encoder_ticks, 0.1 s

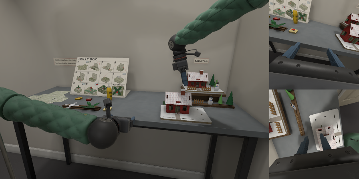R joints 71 61 -96 93 66 -77 128, 755 -532 159, 0 -27 -96, -100 -1 0, 38. L joints 30 4 -97 91 -46 -93 98, 518 -248 37, 97 1 -26, 1 -100 0, 92. Torso joints 930. Base. Camera -32 -415 334, 94 19 -28, 20 -98 0
2856,2744,955,3103,2794,1172,3500,38,2384,2096,940,3079,1525,987,3165,92,930,0,0,2048

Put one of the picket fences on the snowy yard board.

2852,2716,968,2993,2892,1240,3396,22,2385,2097,941,3082,1525,985,3163,92,928,0,0,2048
